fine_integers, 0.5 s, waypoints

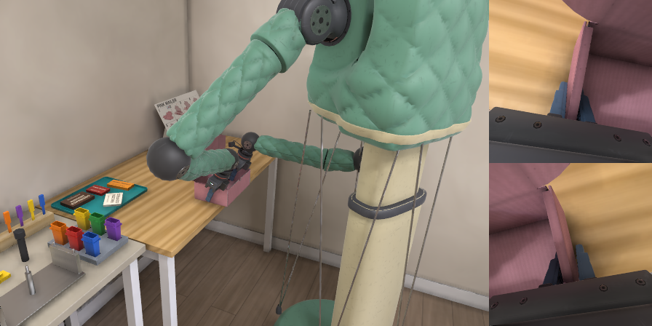R 597 138 22, 34 21 -92, 52 -85 0, 20. L 473 331 22, 34 21 -92, 52 -86 0, 13. Base. Camera -789 1015 798, 76 -52 -39, -55 -84 3
59685,13813,2228,-28596,-8019,-5932,1950,47257,33055,2215,-28652,-7984,-5884,1312,0,0,0

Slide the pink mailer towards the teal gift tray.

60008,13528,1725,-29151,-7841,-6295,1950,47238,33222,1980,-28593,-7932,-6111,1312,4,7,-1
